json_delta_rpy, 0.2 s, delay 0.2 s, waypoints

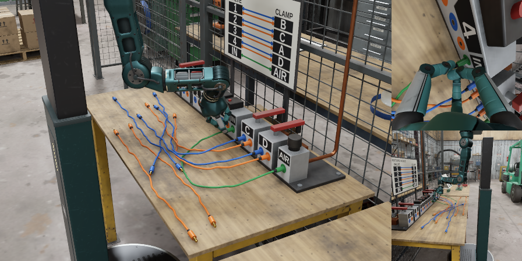R 416 -51 884, 45 9 -89, 59 -78 22, 10, tips 0 -12 152, -10 -6 133, -13 8 150. Base. Camera -299 -1374 1605, 37 82 -44, 91 -42 -2

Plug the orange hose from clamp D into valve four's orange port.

{"arm": {"position": {"x": 0.4, "y": 0.4, "z": -0.1}, "rotation": {"roll": -0.3, "pitch": 0.1, "yaw": -0.2}, "grip": 0.07, "thumb": {"thumb_x": 0.0, "thumb_y": -1.8, "thumb_z": 0.2}, "index": {"index_x": 1.1, "index_y": 0.9, "index_z": 1.1}, "middle": {"middle_x": 0.4, "middle_y": -0.1, "middle_z": 2.0}}, "base": {"forward": -0.3, "left": 0.0, "turn_left": 0.0}}
